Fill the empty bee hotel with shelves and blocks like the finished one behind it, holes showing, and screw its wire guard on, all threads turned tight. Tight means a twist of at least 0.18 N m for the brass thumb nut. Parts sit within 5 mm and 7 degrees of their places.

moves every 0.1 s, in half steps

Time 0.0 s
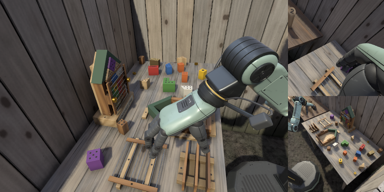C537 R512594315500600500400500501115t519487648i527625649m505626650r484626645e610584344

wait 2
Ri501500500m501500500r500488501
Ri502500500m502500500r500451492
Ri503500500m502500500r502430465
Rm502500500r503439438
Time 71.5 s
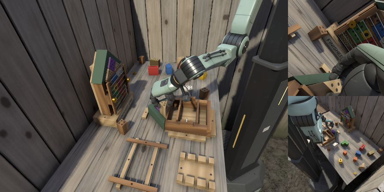C537 R510628403509595529404500528025t520533648i531577650m508577649r487552568e598577440

R500506500
hold
hold
hold
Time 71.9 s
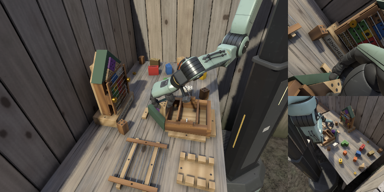C537 R510629403509595529404500528025t520533648i531577650m508577649r487552568e598577440

R500508500t503522494
R500518500
R500524500
R500526500
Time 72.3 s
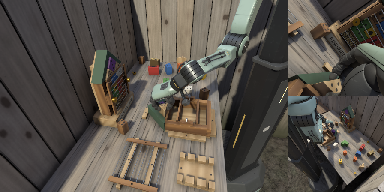C537 R510633403509595529404500528025t521533648i531577650m508577649r487552568e598577440

R500522500
R502514501t501516496i499492498m499492497
R500506500t500505499i499497499m500497499
Rt500499500i500501500m500501500
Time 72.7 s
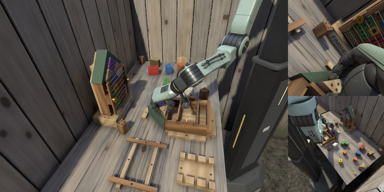C537 R510636403509595529404500528026t520532649i531577650m508578650r487552568e598577440

hold
Ri500501500m500501500
Rt500499500i500501500m500501500
Rt500497500i500503500m500503500
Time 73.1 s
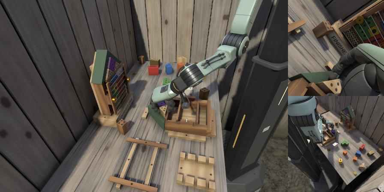C537 R510635403509595529404500528030t521531649i531579650m508580650r487552568e598577440

Rt500496500i500504500m500504500
Rr500500501
Rt500499500i500503500m500502500r500498505
Rt499500500m500501500r500497508
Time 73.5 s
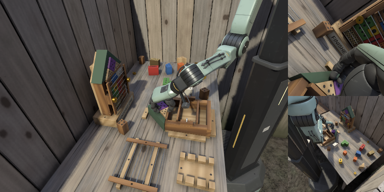C537 R510635403509595529404500528037t520527649i531583650m508583650r487551571e598577440

Rr500497508
Ri499500500r500499506
Rr500499504
hold
R500498500
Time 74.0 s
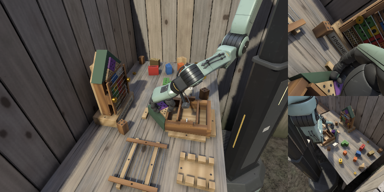C537 R510635403509595529404500528037t520527649i530584650m508584650r487548579e598577440

R500484500r500500501
R500470503t500499500i500502500m500502500
R502470517499504502500t500498500i500503500m500503500
R505476536499510502500m500503500
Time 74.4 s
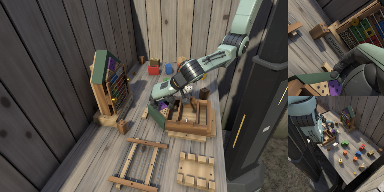C537 R510631403508595529404500528038t520527649i530585650m508585650r487548580e599578441

R508484563497518500500t500498500
R510492590497524500500
R514496608496526502500
R517498618495528504500
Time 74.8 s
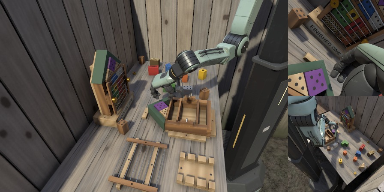C537 R512628422512596524410500544043t519525649i530587650m508587650r487548580e604581449

R520500620496532502500
R523502620498532503500
R524502618498532503500
R524502618498532503500
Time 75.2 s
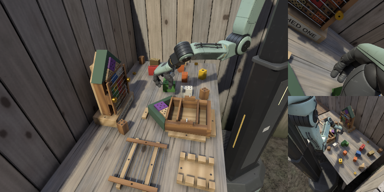C537 R516628448514598516423501564043t519525649i530587650m508587650r487548580e612583459

R527502618496532505500
R532504618498532506500
R534504618499532504500
R536504616499532504500
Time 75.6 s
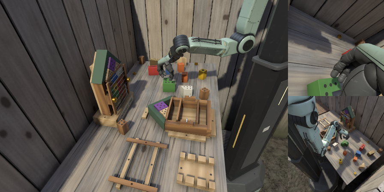C537 R523629474514599509441501581043t519525649i530587650m508587650r487548580e619584464

R537504615501530506500
R540506614501530506500
R541504613501532506500
R544504612501532506500
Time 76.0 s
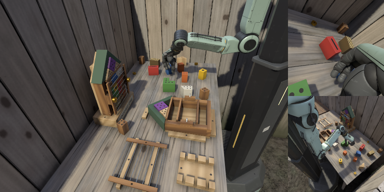C537 R531630499512599504462501592043t519525649i530587650m508587650r487548580e625585466

R545506613501532506500
R546506612501532506500
R550506610501532506500
R552506608502532504500
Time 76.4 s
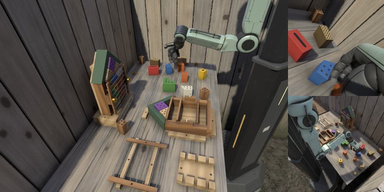C537 R540631520508600500482501598043t519525649i530587650m508587650r487548580e626585465

R553506609504532505500
R554508608504530505500
R556508606504530505500
R556508602504530505500
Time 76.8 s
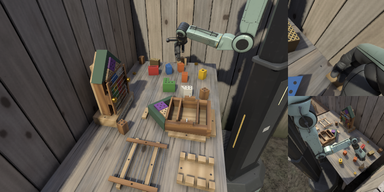C537 R553633547503600498509501600043t519525649i530587650m508587650r487548580e623584468

R552510591504528505500
R542512574503522502500
R529514549504514501500
R515514526504508501500
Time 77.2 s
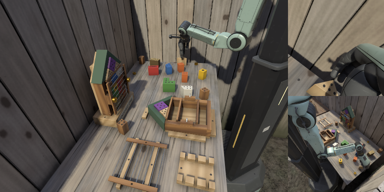C537 R562635563500600499525501597043t519525649i530587650m508587650r487548580e619584472

R506510512503504500500
hold
hold
hold
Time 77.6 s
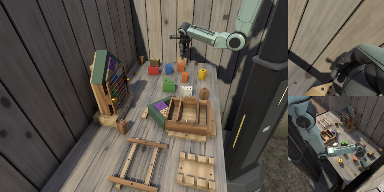C537 R563637565500600500527500596043t519525649i530587650m508587650r487548580e619584472

hold
R498506499
R497512498
R497520498
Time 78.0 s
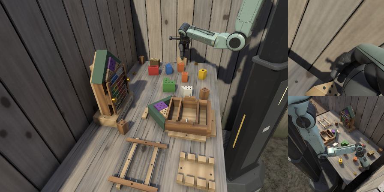C537 R563639564500600500527500596043t519525649i530587650m508587650r487548580e619584472

R498526499
R500526500
R502518501
R500510500
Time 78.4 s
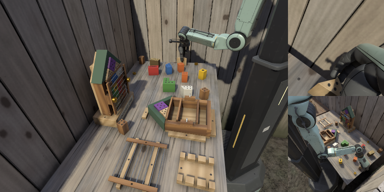C537 R563643564500600500527500596043t519525649i530587650m508587650r487548580e619584472

hold
R500500500
Rt500502500i500498500m500498500
Rt500505500i500495500m500495500
Rm500495500
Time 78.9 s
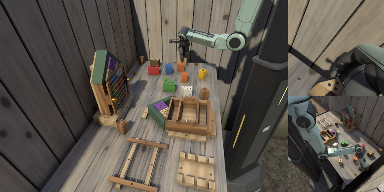C537 R562644564500600500527500596039t520527649i530585650m508585650r487548580e619584472

Rt500504500i500495500m500495500
Rt500504500i500495500m500495500
Ri500495500m500495500
Rt500504500i500495500m500495500
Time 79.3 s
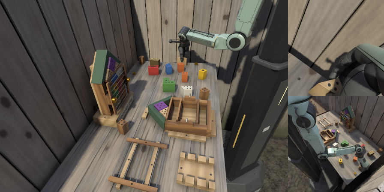C537 R562644564500600500527500596028t520531649i531578650m508579650r487548580e619584472

Rt500503499i500498499m500498499
Rt501512497i499495498m500495498r500501497
Rt502520494i499492497m500492496r500500496
Rt502523493i499490497m500490496
